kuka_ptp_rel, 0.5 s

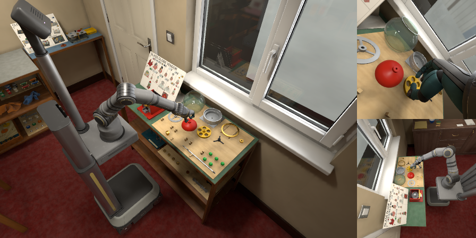R joints 70 35 38 106 16 14 -60, 484 -241 938, 3 -4 -100, 100 1 3, 8, tips 14 24 90, 15 53 91, 5 36 62. Torso joints 587. Base. Camera -182 -842 1920, 47 49 -74, 73 -69 0

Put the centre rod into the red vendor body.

PTP_REL {A1 11.49, A2 16.17, A3 -1.17, A4 -15.29, A5 -4.60, A6 9.89, A7 -12.75}
GRIP(8.4)
SET_thumb({thumb_x 0.1, thumb_y 1.2, thumb_z -0.3})
SET_index({index_x 0.2, index_y 1.3, index_z 0.2})
